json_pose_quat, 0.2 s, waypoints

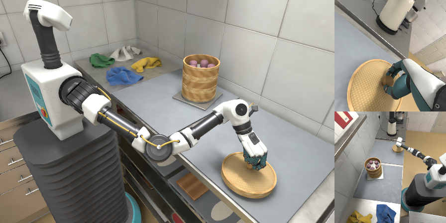R 370 -725 102, 0 0 -100, -11 -99 0, 24, tips 15 26 124, 24 65 125, 6 65 125, -10 40 62, -21 39 56. Base. Camera -286 -905 759, 59 57 -58, 70 -72 1
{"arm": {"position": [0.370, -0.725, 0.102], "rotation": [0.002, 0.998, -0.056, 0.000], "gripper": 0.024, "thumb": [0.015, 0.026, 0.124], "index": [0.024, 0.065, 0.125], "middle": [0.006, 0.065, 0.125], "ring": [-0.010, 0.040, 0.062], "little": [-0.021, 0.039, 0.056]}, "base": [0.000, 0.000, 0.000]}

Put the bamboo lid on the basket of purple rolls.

{"arm": {"position": [0.371, -0.725, 0.132], "rotation": [-0.001, 0.999, -0.054, 0.001], "gripper": 0.009, "thumb": [0.019, 0.062, 0.109], "index": [0.021, 0.046, 0.119], "middle": [0.006, 0.047, 0.117], "ring": [-0.010, 0.041, 0.057], "little": [-0.021, 0.040, 0.053]}}
